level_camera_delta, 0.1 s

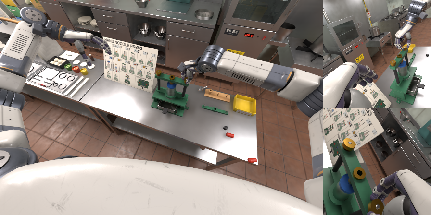R 129 472 469, 0 100 0, -29 0 96, 20, tips 16 28 124, 24 61 124, 5 66 125, -10 43 56, -22 42 51. L -290 361 500, 39 90 -21, -84 26 -47, 90, tips 15 6 124, 20 -99 125, 4 -99 125, -12 -99 121, -28 -99 105. Base. Head 9 58. Camera 1505, 0 85 53, 100 0 0

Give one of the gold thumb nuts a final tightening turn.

R500500501500501500487t500502500i500500500m500499500r500500500l500500500 L500500501500500500501t500500500i500499500m500501500l500501500 B500500500 E500500
